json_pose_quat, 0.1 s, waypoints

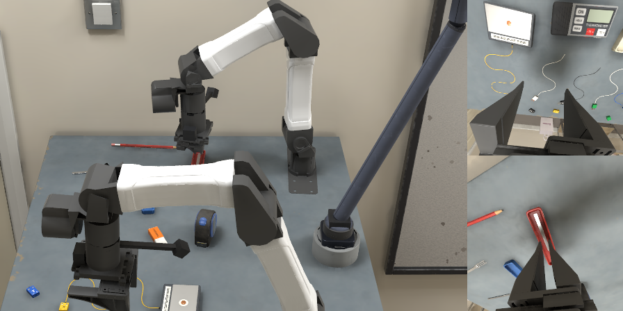R 316 -293 53, -2 2 -100, -99 15 3, 13. L 398 294 136, 5 -2 -100, 1 100 -2, 75. Camera 207 1265 1146, 1 -82 -58, -100 -3 2
{"right": {"position": [0.316, -0.293, 0.053], "rotation": [0.003, 0.651, -0.759, -0.015], "gripper": 0.013}, "left": {"position": [0.398, 0.294, 0.136], "rotation": [0.023, 0.006, 1.000, -0.008], "gripper": 0.075}}

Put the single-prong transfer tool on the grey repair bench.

{"right": {"position": [0.322, -0.293, 0.047], "rotation": [-0.005, 0.688, -0.725, -0.010]}}
